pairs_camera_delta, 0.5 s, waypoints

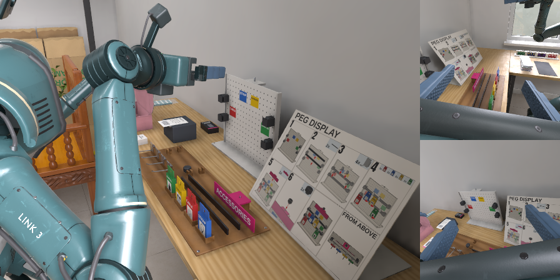R -33 -139 658, 52 -17 84, 85 22 -48, 110. L -231 -181 1089, 62 43 -66, -78 42 -46, 110. Base. Camera 574, 0 -92 -39

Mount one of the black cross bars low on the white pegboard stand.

R: position x=+0 y=+0 z=+0 | L: position x=+0 y=+0 z=+0 | base forward=+8 left=-15 turn_left=+1.3
